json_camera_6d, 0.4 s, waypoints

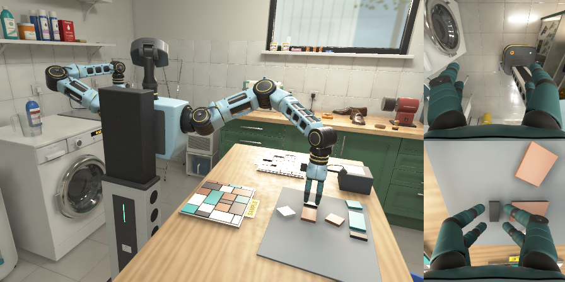R 354 197 938, -3 95 32, -40 28 -87, 29, tips 19 -23 131, 19 23 131, -19 23 131, -19 -22 131. L -515 -186 1495, -4 95 32, 94 15 -32, 112, tips 19 66 131, 19 -66 131, -19 -66 131, -19 66 131. Base. Camera 522, 3 -95 -32
{"right": {"position": [0.354, 0.197, 0.938], "rotation": [0.916, 0.153, -0.371, -0.400, 0.282, -0.872], "gripper": 0.029, "thumb": [0.019, -0.023, 0.131], "index": [0.019, 0.023, 0.131], "middle": [-0.019, 0.023, 0.131], "ring": [-0.019, -0.022, 0.131]}, "left": {"position": [-0.515, -0.186, 1.495], "rotation": [0.352, -0.287, 0.891, 0.935, 0.146, -0.323], "gripper": 0.112, "thumb": [0.019, 0.066, 0.131], "index": [0.019, -0.066, 0.131], "middle": [-0.019, -0.066, 0.131], "ring": [-0.019, 0.066, 0.131]}, "base": [0.000, 0.000, 0.000]}

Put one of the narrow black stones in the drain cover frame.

{"right": {"position": [0.353, 0.219, 0.946], "rotation": [0.915, 0.153, -0.372, -0.401, 0.282, -0.871], "gripper": 0.020, "thumb": [0.019, -0.018, 0.131], "index": [0.019, 0.018, 0.131], "middle": [-0.019, 0.019, 0.131], "ring": [-0.019, -0.018, 0.131]}, "left": {"position": [-0.515, -0.186, 1.495], "rotation": [0.351, -0.288, 0.891, 0.936, 0.144, -0.322], "gripper": 0.112, "thumb": [0.019, 0.066, 0.131], "index": [0.019, -0.066, 0.131], "middle": [-0.019, -0.066, 0.131], "ring": [-0.019, 0.066, 0.131]}, "base": [0.000, 0.000, 0.000]}
